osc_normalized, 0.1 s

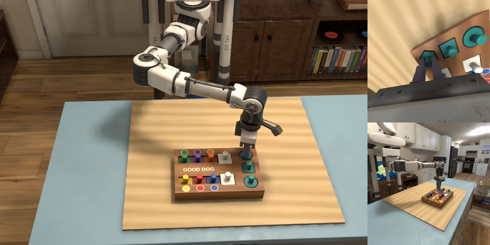R 725 161 78, 0 0 -100, 97 -25 0, 16. Base. Camera 1606 -74 1093, -71 2 -71, 3 100 0

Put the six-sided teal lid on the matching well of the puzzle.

[0.000, 0.000, 0.000, 0.000, 0.000, 0.000, 0.43, 0.000, 0.000, 0.000]
